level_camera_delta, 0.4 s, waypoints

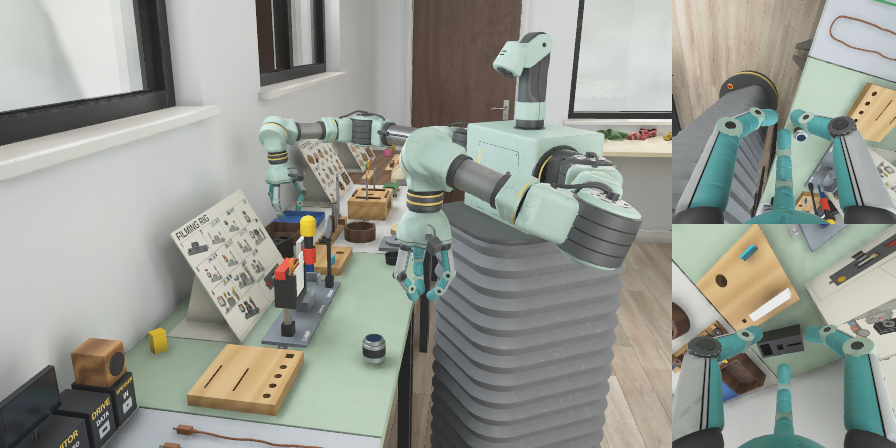R -162 481 1681, 9 100 3, -97 10 -24, 55, tips 0 -36 146, 31 18 146, -31 18 146. L 140 415 923, -1 100 0, -85 -1 -53, 18, tips 0 17 146, 15 -8 146, -15 -8 146. Base. Camera 670, -1 30 95, 100 2 0

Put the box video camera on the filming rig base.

R466549550505564505531t500483500i515509500m485509500 L500500500500500500499t500500500i500500500m500500500 B500500500
